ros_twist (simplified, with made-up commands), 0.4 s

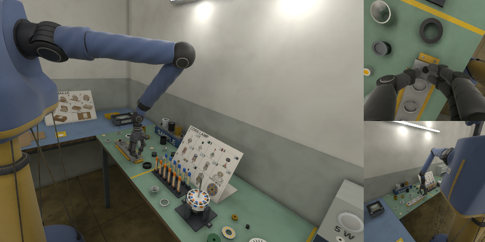R 261 -582 54, 0 -1 -100, -79 62 0, 14, tips 0 -19 176, 15 18 178, -15 18 178. Base. Camera -833 -720 730, 93 -12 -36, -9 -99 10

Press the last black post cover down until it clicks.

twist: {linear: {x: 0.001, y: 0.000, z: 0.004}, angular: {x: 0.00, y: 0.00, z: 0.00}}
gripper: {position: 0.012}
thumb: {thumb_x: 0.000, thumb_y: 0.006, thumb_z: -0.002}
index: {index_x: 0.000, index_y: -0.007, index_z: -0.001}
middle: {middle_x: 0.000, middle_y: -0.008, middle_z: 0.000}
cmd_vel: {linear: {x: 0.000, y: 0.000}, angular: {z: 0.000}}
